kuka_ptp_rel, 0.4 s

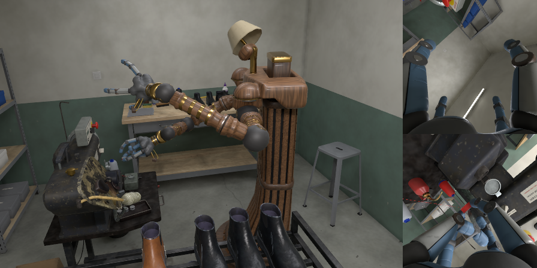R joints 5 60 -78 99 -1 -76 68, 791 248 1065, 88 29 -38, 36 12 93, 0, tips 0 34 122, 22 -8 184, 0 37 179, -22 -9 183. L joints 95 93 -62 108 -30 35 50, 662 441 1524, 75 -66 0, 66 75 -4, 195, tips 0 110 179, 110 0 179, 0 -110 179, -110 0 179. Torso joints 325. Base. Camera 207 1886 1823, 8 -93 -36, -100 -7 -4

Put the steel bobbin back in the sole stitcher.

R: PTP_REL {A1 -10.83, A2 3.65, A3 3.57, A4 -11.92, A5 0.22, A6 -0.87, A7 2.84}
L: PTP_REL {A1 -0.02, A2 0.12, A3 -0.02, A4 0.11, A5 -0.03, A6 -0.15, A7 0.09}
